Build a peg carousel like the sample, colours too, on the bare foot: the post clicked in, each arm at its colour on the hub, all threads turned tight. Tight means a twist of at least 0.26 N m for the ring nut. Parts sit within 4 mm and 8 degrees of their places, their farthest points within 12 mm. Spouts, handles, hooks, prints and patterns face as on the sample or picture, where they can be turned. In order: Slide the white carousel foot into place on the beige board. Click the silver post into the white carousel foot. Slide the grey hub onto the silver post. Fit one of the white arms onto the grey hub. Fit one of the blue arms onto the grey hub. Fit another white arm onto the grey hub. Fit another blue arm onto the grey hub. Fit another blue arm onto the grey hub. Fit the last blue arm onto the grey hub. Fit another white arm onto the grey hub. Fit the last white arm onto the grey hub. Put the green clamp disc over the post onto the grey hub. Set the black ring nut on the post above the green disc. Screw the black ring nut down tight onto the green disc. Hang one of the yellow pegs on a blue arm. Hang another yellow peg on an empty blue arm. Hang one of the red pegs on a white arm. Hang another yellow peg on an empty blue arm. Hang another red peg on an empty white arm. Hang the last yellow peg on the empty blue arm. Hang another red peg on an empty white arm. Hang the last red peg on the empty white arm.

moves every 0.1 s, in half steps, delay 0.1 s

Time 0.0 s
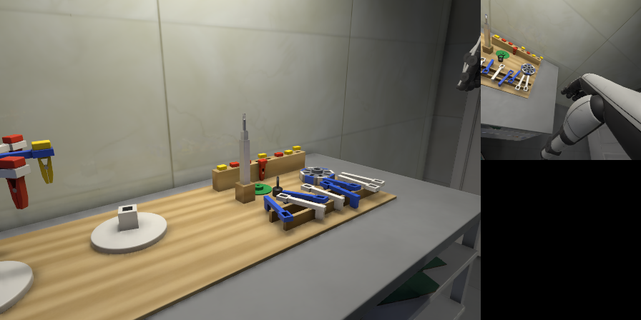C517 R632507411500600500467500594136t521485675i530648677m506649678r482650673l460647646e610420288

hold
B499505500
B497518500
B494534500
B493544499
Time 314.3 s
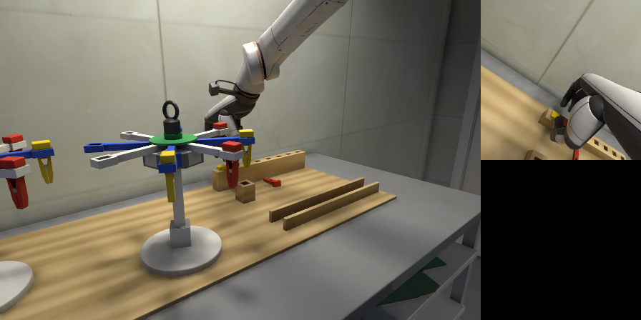C517 R483558452498600503442497582014t524541655i525592657m508561605r486557593l470556585e557454345

R503530497t500502499i500498499
R502524499t500504498i500496498m500501497r500501498l500500497
R502514499t500503500i500496500m500501500r500500501l500499500
R502506499t500501500i500498500r499500500l501500500
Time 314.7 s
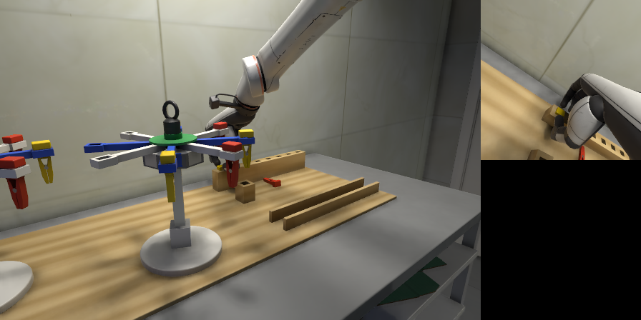C517 R483564452498600503442497582009t524545654i525588656m508562603r486557592l470556583e556456346

Rt500499501i500499501r500500501l500500501
Rt500499500i500499500
Rt500503499i500496499m500500497r500500497l500500498
Rt501507497i501493497m500500495r500500496l501501496
Rt501508497i502491496r500500496
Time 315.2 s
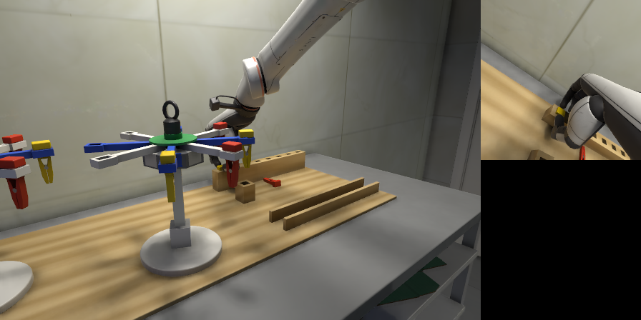C517 R483564451498600503442497582004t525548653i525585655m509562601r486557591l470556582e556456346

Rt500506498m500500496r500500496l501501496
Ri501494498m500500496r500500496l501501497
Rt500506498m500500496r500501496l501501497
Rt501506498i501493498m500500496r500501496l500501497
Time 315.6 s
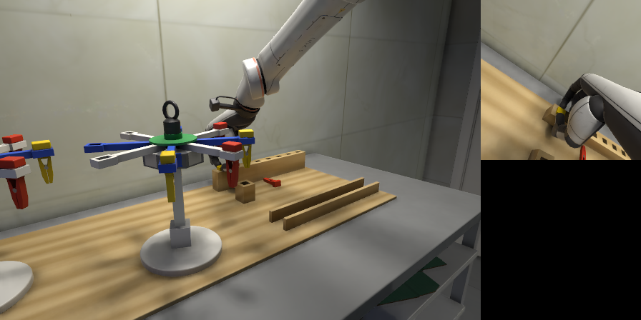C517 R483564451498600503442497582002t525549653i526584655m509562596r486557586l470557578e556456346

Rt501507498m500500496r500501496l500501497
Ri501492498m501500496r499501496l500501497
R502496499i501492497m501501496l500501497
R502478499r499502498
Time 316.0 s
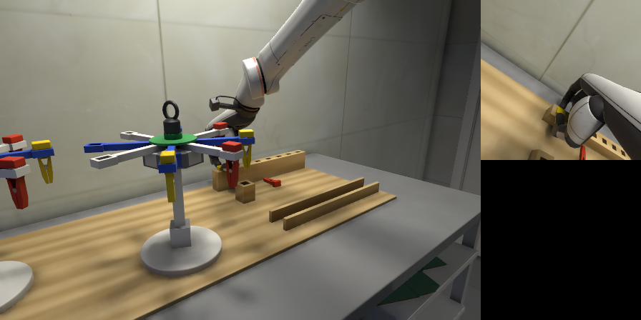C517 R483564451498600503442497582002t525549654i526583656m510562591r486559581l469559574e556456346

R502454499t501508497m500502498r500502498
R502428501
R501416498
R499412496500502500500
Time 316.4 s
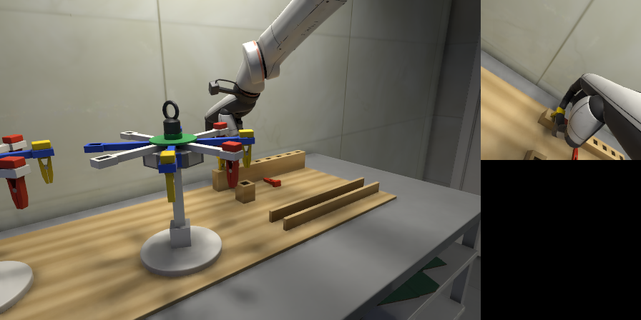C517 R483551451498600503442496582003t525549654i526583656m510564589r486560580l469559572e558452343

R495412488
R487410475500506500500
R479410458500508500500
R472414441498512499500
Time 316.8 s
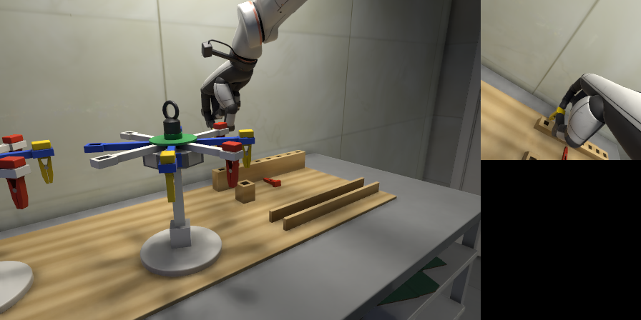C517 R480532446498600504446496584003t525549654i526583656m510564589r486560580l469559572e560444335

R463414428498514499500
R457418420501516498500
R455424415501516498500
R452434410499516498500
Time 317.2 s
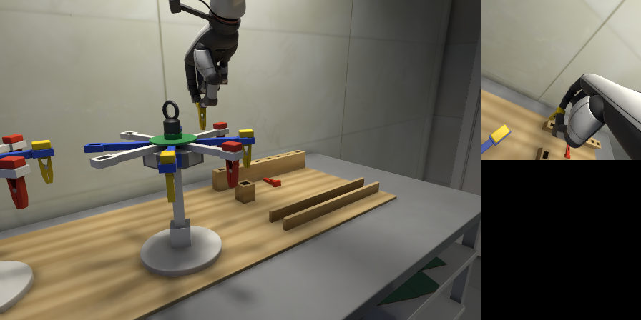C517 R471515430498600504456495590003t525549654i526583656m510564589r486560580l469559572e559436323

R451444406498516499500
R450454401498514499500
R447462398499514498500
R444472395499512498500
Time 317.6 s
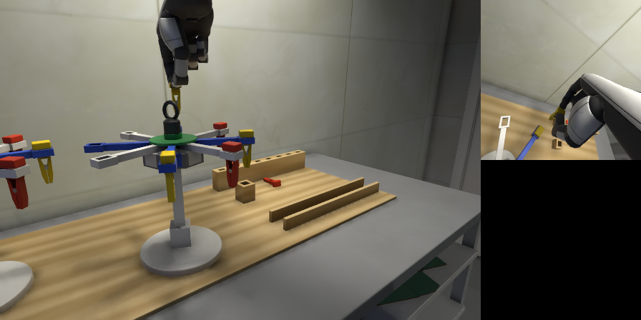C517 R460504409498600504467495594003t525549654i526583656m510564589r486560580l469559572e558432313

R443480393498512499500
R444486393498512499500
R444486393498512499500
R448486396498510499500
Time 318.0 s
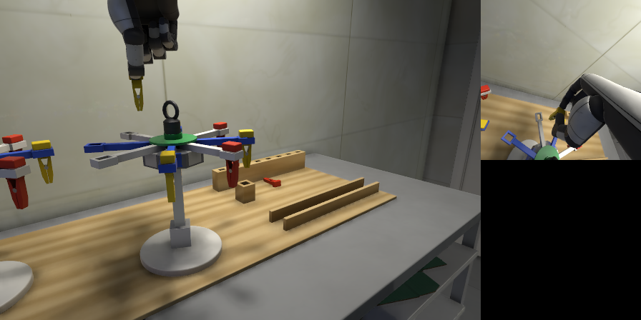C517 R448500386498600504476495597003t525549654i526583656m510564589r486560580l469559572e553432305

R451488406498510499500
R462498426499508498500
R475510451499504498500
R489528474498502499500
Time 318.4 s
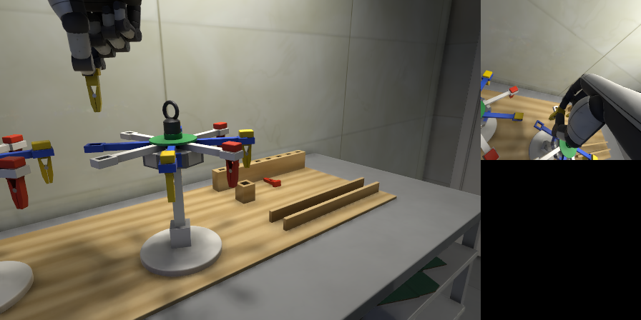C517 R439500370499600505482495598003t525549654i526583656m510564589r486560580l469559572e548434301

R497540489
R501538496
R502528499
R502512499
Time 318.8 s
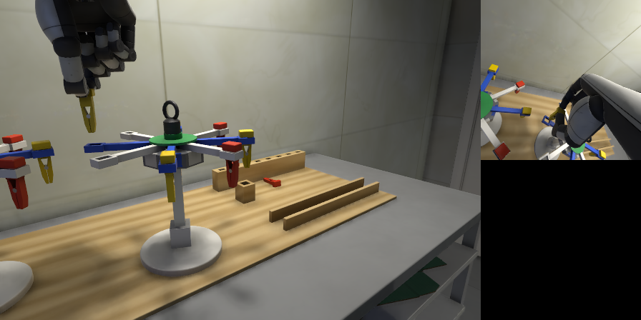C517 R438508369499600504482496598003t525549654i526583656m510564589r486560580l469559572e547435301

hold
hold
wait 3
R504498501
hold
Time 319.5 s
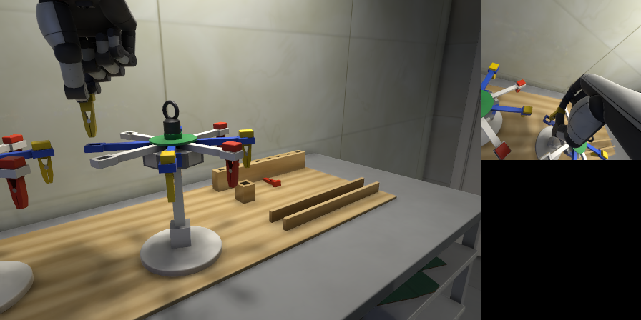C517 R438508369499600504482496598003t525549654i526583656m510564589r486560580l469559572e547435301

hold
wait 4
R504506499500504500500
R506516502500508500500
R504528501498508499500
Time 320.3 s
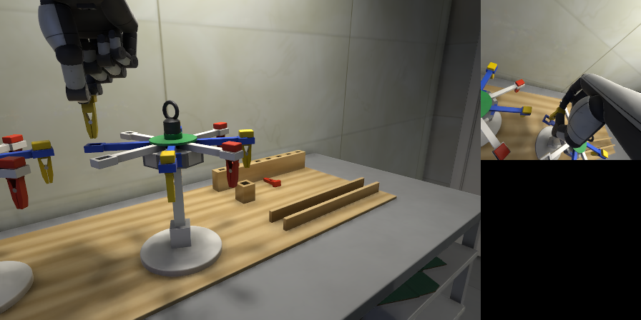C517 R439510370499600504485496599003t525549654i526583656m510564589r486560580l469559572e546435301

R502532501
R502536499
R504538499
R504542499
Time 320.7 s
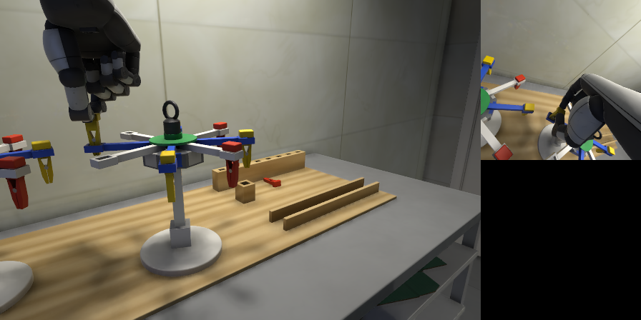C517 R439519370500600503487497599003t525549654i526583656m510564589r486560580l469559572e544437302

R502538499
R503530497
R504524493
R504524495
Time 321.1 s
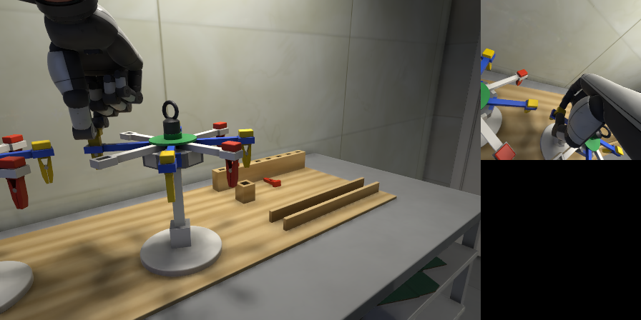C517 R439524369499600503487497599003t525550653i526583656m510564589r486560580l469559572e544437302

R502514499
hold
hold
hold
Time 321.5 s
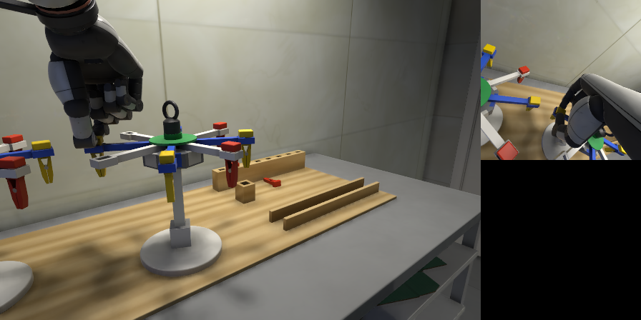C517 R439526369499600503487497599003t525550653i526583655m510564589r486560580l469559572e543438302

Rt501505498i501494498
Rt500502499i500498499
Rt500499500i500501500
Rt500499500
Rt500498500i500502500
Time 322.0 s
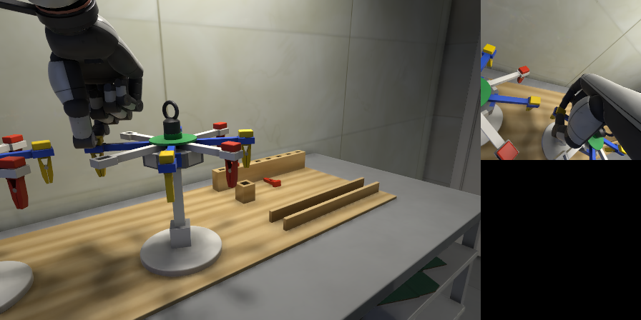C517 R439526369500600503487497599005t525548653i526584655m510564589r486560580l469559572e543438302

Rt500498500i499503501
Rt500495501i499506501m500499503r500499502l500499502
Rt500495501i499508502m500499508r500496504
Ri499505501m499499508r500498508l501497507
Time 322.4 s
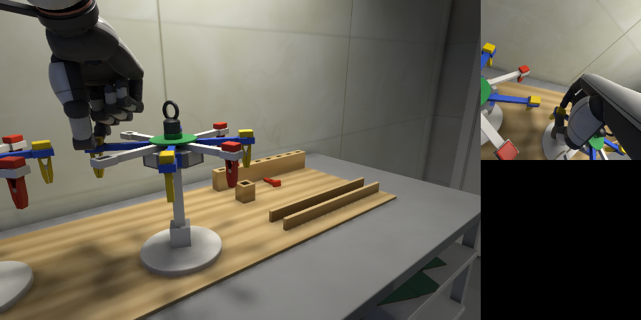C517 R439526369500600503487497599012t525543654i525590656m510563592r486558582l469558574e543438302

Ri500501500m499500509r500499506l501498505
R502492499m500499508r500500504
R502474499m500499507r500500503l500500502
R504454501m500500503r500500503l500500502
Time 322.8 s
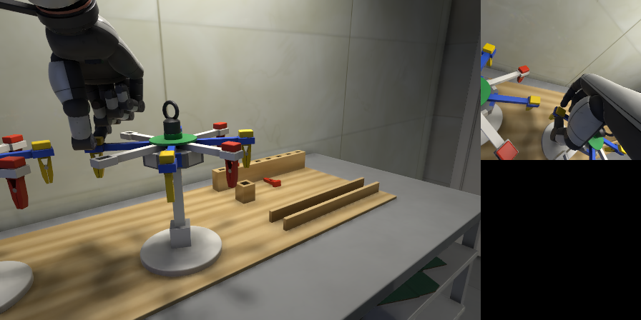C517 R439524369500600503487497599014t525542654i525591656m509562604r486557589l469556579e544437302

R509438511m500500502r500500503l501500502
R517438526r500500503l501500502
R532452547r500500503l501500502
R544474568500498500500l500500503
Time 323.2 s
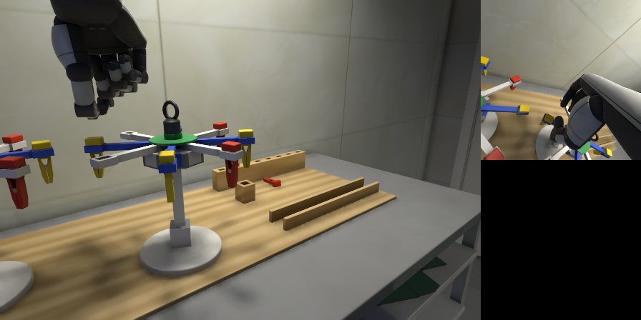C517 R442512375500600503487497599014t525542654i525591656m509562605r486557592l470556582e547435303

R553494587
R558504597499498502500
R564508601501496502500
R567510604
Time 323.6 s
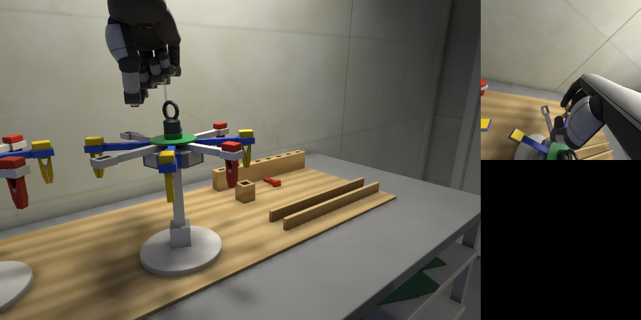C517 R454513395499600503484497599014t525542654i525591656m509562605r486557594l469556584e553434309

R564512601502498501500
R564516601502496501500
R564522601502492501500
R562526598502490501500
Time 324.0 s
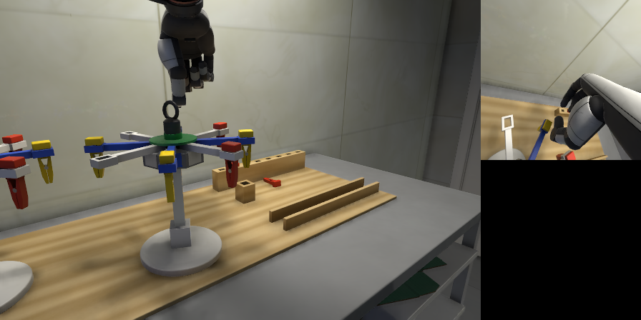C517 R468517418500600502480498598014t525542654i525591656m509562605r486557594l469556584e556435317

R559536595502488501500
R560546593501486502500
R557556588501482502500
R556560586503480503500
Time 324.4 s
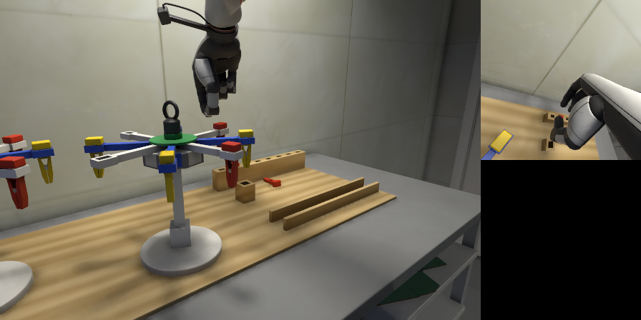C517 R480527438499600502469498595014t525542654i525591656m509562605r486557594l469556584e558440328

R552564583504478501500
R548564575504478501500
R538556560501482502500
R529550542501488502500
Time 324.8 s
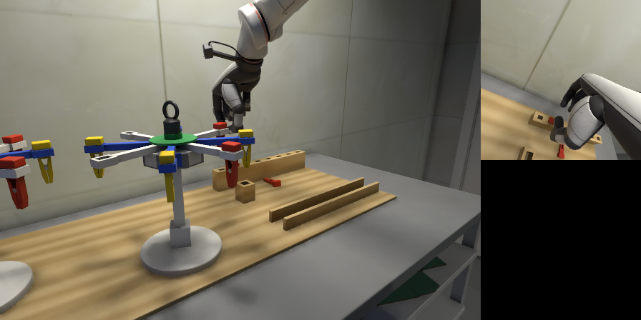C517 R490540454499600502455498589014t525542654i525591656m509562605r486557594l469556584e561448340

R516550524503494503500
R505550506
R502542499
R501526498
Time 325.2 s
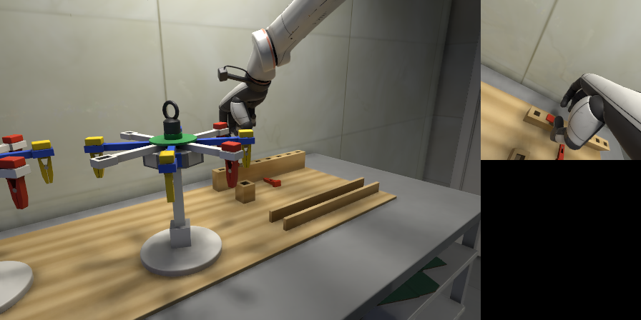C517 R492551458498600503452496588014t525542654i525591656m509562605r486557594l469556584e560452345

R501514498500500500500
hold
hold
hold
hold
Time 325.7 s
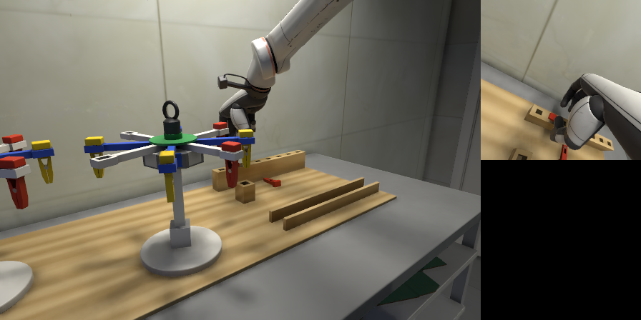C517 R492553458498600503452497588014t525542654i525591656m509562605r486557594l469556584e560453345

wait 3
R502512499
R503526497
R503534497
R502532499t500503500i500498500
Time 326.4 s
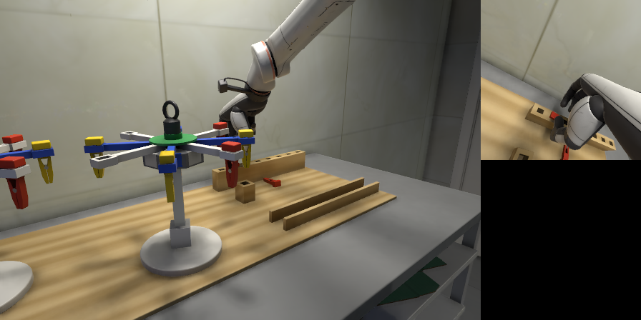C517 R492557458498600503452497588014t525542654i525591656m509562605r486557594l469556584e559454346

R502530499t500501500i500499500
R502524499t500504499i500497499m500500497r500500497l501500498
R502514499t500503500i500496500m499500500r499500500l501499500
R502506499t500501499i500498499
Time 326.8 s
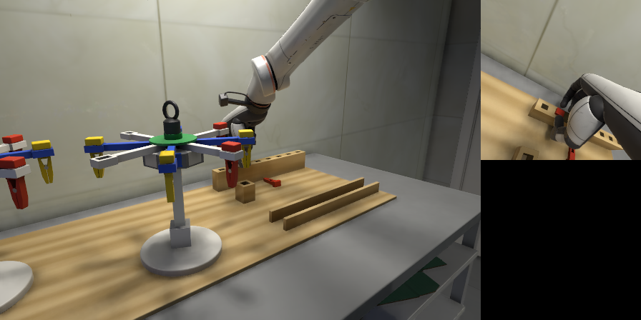C517 R492563458498600503452497588010t525545654i525589656m509562604r486557592l470556583e559456347

R502502499t500499501i500499501m500500502r500500502
Rt500499500i500499500
Rt500502499i500497499m500501498r500501498l500501498
Rm500500496r500500496l500501497
Rt500503499i500496499m500500496r500500496l500500496
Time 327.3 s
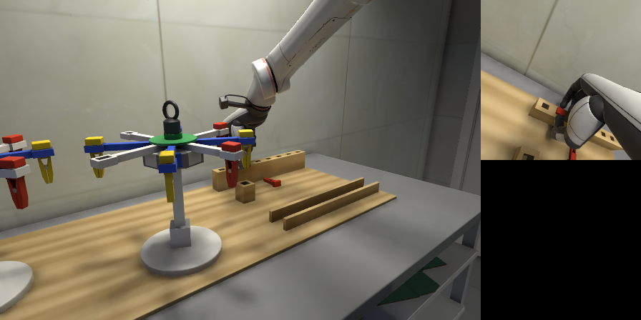C517 R492564458498600503452496588007t525546653i525588656m509562604r486557592l470556583e559457348

Rt500502500m500500496r500501496l500501497
Rt500502500i500497500m500500496r500501497l500501497
Rt500503500m500500496r500501497l501501497
Rt500504499i500496499m500501497r500501497l501501497
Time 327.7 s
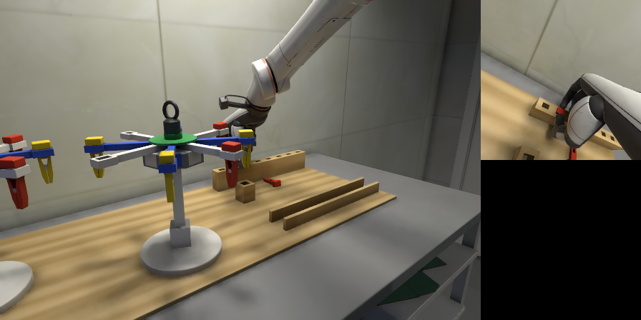C517 R492564458498600503452497588004t525548653i525584655m509562598r486558588l469557579e559457348

Rt501505499i501495499m500501497r500501497
Rt501505498i501494498m500501497r499501497l500501498
Rt501506498i501494498m500501497r499501497l500501498
R502498499t500507498i501493498m500501497l500501498
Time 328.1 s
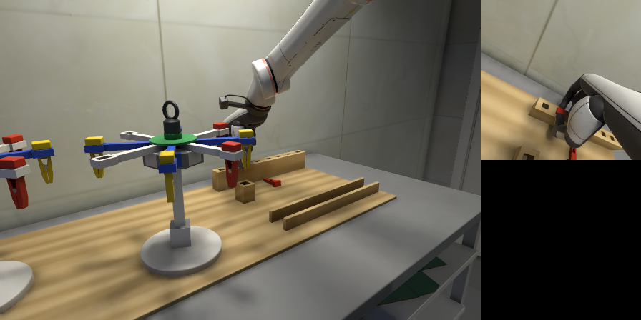C517 R492564458498600503452496588003t525549654i526583656m509563594r486559584l469558576e559457348

Ri501493497m500500497r500501497l500500498
Rt501508497i502492497m500500497r500502497l500500498
hold
hold
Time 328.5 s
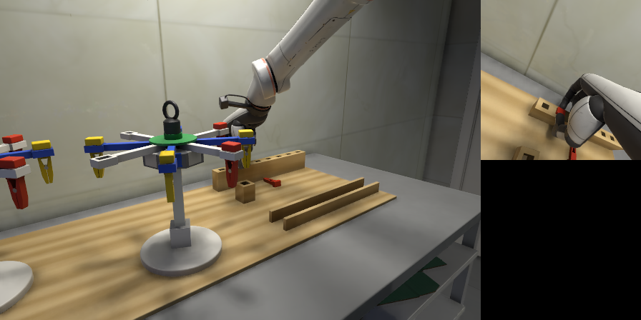C517 R492564458498600503452497588003t525550654i526583656m509563590r486560580l469559573e559457348

R501476498
R501450498
R501424498
R501414498
